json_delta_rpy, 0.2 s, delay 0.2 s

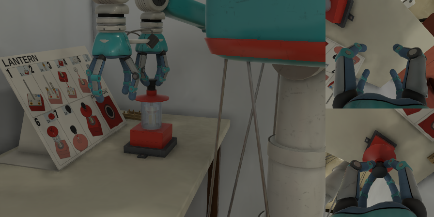R 409 -7 192, 0 1 -100, 13 -99 -1, 28, tips 0 -21 123, 21 0 123, 0 20 122, -21 0 123. L 330 208 203, 0 0 -100, -98 -20 0, 76, tips 0 45 123, 45 0 123, 0 -45 123, -45 0 123. Base. Camera -231 739 357, 61 -76 -24, -78 -63 0

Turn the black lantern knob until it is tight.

{"right": {"position": {"x": 0.1, "y": -0.5, "z": -0.5}, "rotation": {"roll": -0.2, "pitch": -0.1, "yaw": 21.0}, "grip": 0.29, "thumb": {"thumb_x": 0.0, "thumb_y": -3.3, "thumb_z": 0.3}, "index": {"index_x": 3.4, "index_y": 0.0, "index_z": 0.3}, "middle": {"middle_x": 0.0, "middle_y": 3.2, "middle_z": 0.3}, "ring": {"ring_x": -3.2, "ring_y": 0.0, "ring_z": 0.2}}}
